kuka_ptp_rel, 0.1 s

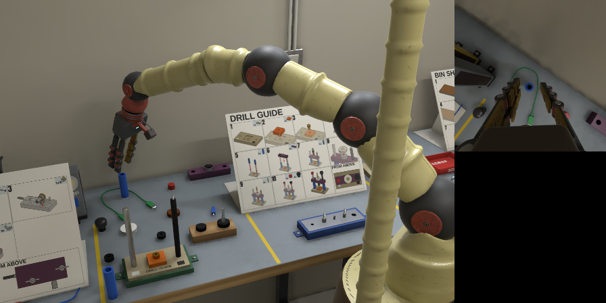R joints -33 45 16 48 0 48 -1, 775 494 128, 32 21 -92, 56 -83 0, 44. Torso joints 178. Base. Camera -503 656 765, 83 -33 -44, -39 -92 -3

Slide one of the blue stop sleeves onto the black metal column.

PTP_REL {A1 -0.15, A2 -0.01, A3 0.34, A4 0.29, A5 -0.08, A6 -0.62, A7 0.18}
